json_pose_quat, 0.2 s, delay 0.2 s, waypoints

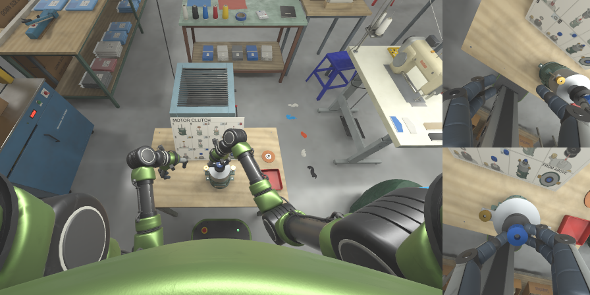R 428 10 986, 1 0 -100, 38 -93 1, 23, tips 0 -20 144, 12 20 146, -12 20 146. L 376 213 1039, 0 0 -100, 50 -87 0, 66, tips 0 42 145, 12 -41 147, -12 -41 147. Base. Head 0 63. Camera 96 1 1824, 45 0 -89, 0 -100 0
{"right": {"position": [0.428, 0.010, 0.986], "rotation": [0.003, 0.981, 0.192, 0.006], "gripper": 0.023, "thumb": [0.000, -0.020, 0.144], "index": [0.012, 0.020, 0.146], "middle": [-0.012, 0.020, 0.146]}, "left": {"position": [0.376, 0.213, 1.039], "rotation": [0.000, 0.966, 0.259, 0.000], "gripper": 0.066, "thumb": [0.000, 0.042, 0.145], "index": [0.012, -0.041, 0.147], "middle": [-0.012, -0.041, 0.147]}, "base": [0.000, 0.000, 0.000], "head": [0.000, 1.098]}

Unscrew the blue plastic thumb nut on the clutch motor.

{"right": {"position": [0.428, 0.010, 0.987], "rotation": [0.001, 0.918, 0.397, 0.001], "gripper": 0.009, "thumb": [0.000, -0.001, 0.136], "index": [0.012, 0.006, 0.141], "middle": [-0.012, 0.006, 0.141]}, "left": {"position": [0.377, 0.212, 1.039], "rotation": [-0.001, 0.966, 0.257, 0.003], "thumb": [0.000, 0.042, 0.146]}}
